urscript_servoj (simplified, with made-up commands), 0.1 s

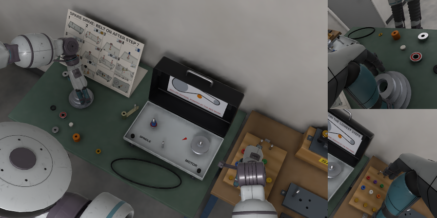R joints -7 74 19 125 61 -70 31, 520 -473 1116, 0 0 -100, 100 0 0, 119, tips 21 -14 152, 30 130 154, 6 130 155. L joints 84 53 -107 74 128 -71 -114, 601 365 850, -1 0 -100, 50 86 0, 78, tips 22 -9 153, 33 -107 155, 9 -107 154. Torso joints 565. Base. Camera -144 -411 2537, 45 20 -87, 48 -88 5
right: servoj([-0.1169, 1.2978, 0.3319, 2.1816, 1.0682, -1.2209, 0.5400])
right: rq_move(0)
right: set_thumb([0.021, -0.014, 0.152])
right: set_index([0.030, 0.130, 0.154])
right: set_middle([0.006, 0.130, 0.155])
left: servoj([1.4603, 0.9211, -1.8685, 1.2962, 2.2393, -1.2412, -1.9840])
left: rq_move(89)
left: set_thumb([0.022, -0.009, 0.153])
left: set_index([0.033, -0.107, 0.155])
left: set_middle([0.009, -0.107, 0.154])
set_torso([0.565])
set_base([0.000, 0.000, 0.0000])

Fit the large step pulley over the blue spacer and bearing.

left: servoj([1.4606, 0.9210, -1.8683, 1.2976, 2.2384, -1.2400, -1.9827])
left: rq_move(91)
left: set_thumb([0.022, -0.011, 0.153])
left: set_index([0.033, -0.106, 0.155])
left: set_middle([0.009, -0.106, 0.154])
set_base([0.000, 0.000, 0.0003])
